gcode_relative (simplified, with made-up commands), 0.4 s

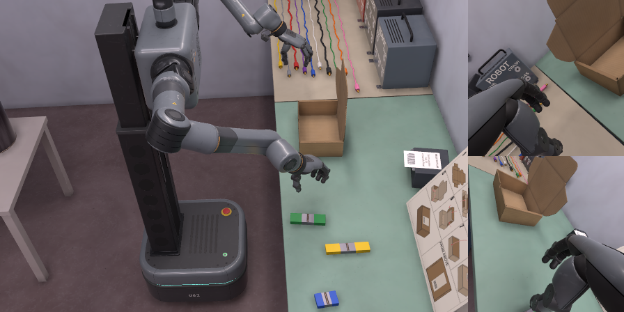R 465 -333 919, 4 0 -100, 75 66 3, 58, tips 17 9 123, 27 84 125, 6 84 125, -16 84 121. L 470 288 936, 4 -1 -100, -98 17 -4, 61, tips 17 -8 123, 27 -85 125, 6 -86 125, -16 -86 121. Base. Camera 350 -1508 2181, -6 72 -69, 100 2 -7

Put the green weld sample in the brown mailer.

T1 G91 G1 X-1.9 Y-21.8 Z-9.1 A-0.2 B0.6 C15.1 S57.9
T2 G91 G1 X0.0 Y0.0 Z0.0 A0.0 B0.0 C0.0 S60.4
